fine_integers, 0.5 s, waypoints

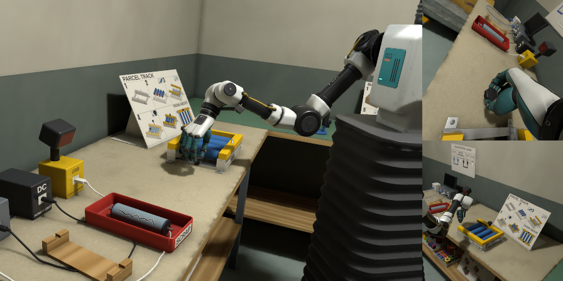R 585 -171 67, 0 0 -100, 74 67 0, 28, tips 15 26 124, 21 70 125, 4 69 125, -12 65 122, -27 67 109. Base. Camera 829 902 479, -24 -92 -30, -97 22 10
58513,-17067,6734,12723,28699,25,2799,1519,2632,12366,2131,6988,12483,363,6875,12473,-1222,6521,12155,-2747,6731,10937,0,0,0

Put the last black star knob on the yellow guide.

56115,-18567,12734,10923,29440,55,1355,1672,4404,11872,2065,5919,12203,461,6171,12220,-1225,6514,12158,-2749,6714,10936,-45,-21,-6
